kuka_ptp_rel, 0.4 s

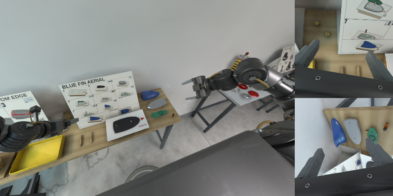R joints 16 77 -3 132 -67 -10 37, 458 -394 202, 57 33 -75, -80 4 -59, 86. L joints 58 60 -59 133 -75 -43 -45, 512 307 146, 65 -13 -74, -20 -98 0, 97. Torso joints 785. Base. Camera 124 -26 629, 63 -22 -75, -32 -95 0

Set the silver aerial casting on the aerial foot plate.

R: PTP_REL {A1 18.66, A2 -3.98, A3 -17.17, A4 -0.26, A5 -2.00, A6 1.26, A7 5.99}
L: PTP_REL {A1 -0.13, A2 -0.01, A3 0.01, A4 -0.11, A5 0.16, A6 -0.07, A7 -0.20}
